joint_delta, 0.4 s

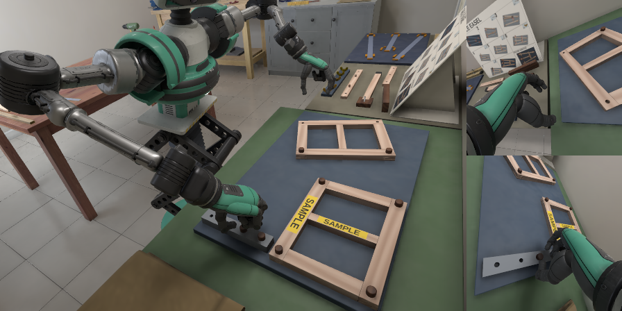R joints 41 110 -54 106 139 -41 -65, 408 -458 51, 0 -1 -100, 76 65 0, 15, tips 17 26 106, 17 68 108, 7 44 74, -10 40 66, -22 40 59. L joints 120 68 -114 137 52 -67 92, 460 164 93, 4 -18 -98, -98 -18 -1, 64, tips 15 -7 124, 24 -86 125, 7 -86 125, -10 -41 66, -21 -39 60. Torso joints 190. Base. Camera 604 -827 519, -38 73 -56, 92 37 -13

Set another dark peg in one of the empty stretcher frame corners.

R497490490497496511493501t500500500i500500500m500500500r500500500l500500500 L500500500500500500500499t501500500i500500500m500500500r500500500l500500499 B500500500
